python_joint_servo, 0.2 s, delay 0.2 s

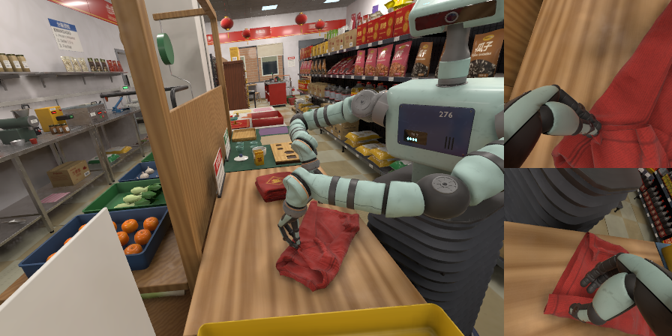R joints 33 73 -40 132 110 -87 -20, 310 -233 879, 7 -26 -96, -23 93 -27, 27, tips 13 20 104, 18 59 105, 3 59 105. L joints 75 2 -56 53 85 -91 24, 502 -100 851, -18 35 -92, -43 81 39, 0, tips 10 -38 105, 18 -38 104, 2 -40 107. Torso joints 256. Base. Camera 840 373 1333, -39 -84 -37, -89 45 -10
right.servo_j([0.573, 1.268, -0.705, 2.302, 1.916, -1.526, -0.348])
right.gripper.move(0.027)
right.move_thumb(0.013, 0.020, 0.104)
right.move_index(0.018, 0.059, 0.105)
right.move_middle(0.003, 0.059, 0.105)
left.servo_j([1.305, 0.041, -0.986, 0.927, 1.489, -1.591, 0.417])
left.gripper.move(0.000)
left.move_thumb(0.010, -0.038, 0.105)
left.move_index(0.018, -0.038, 0.104)
left.move_middle(0.002, -0.040, 0.107)
torso.move(0.256)
base.move(0.000, 0.000, 0.000)

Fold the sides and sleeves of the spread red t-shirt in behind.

right.move_thumb(0.013, 0.019, 0.104)
right.move_middle(0.003, 0.060, 0.106)
left.servo_j([1.304, 0.024, -0.983, 0.891, 1.474, -1.556, 0.384])
left.move_thumb(0.015, -0.061, 0.095)
left.move_index(0.016, -0.026, 0.099)
left.move_middle(0.005, -0.031, 0.102)
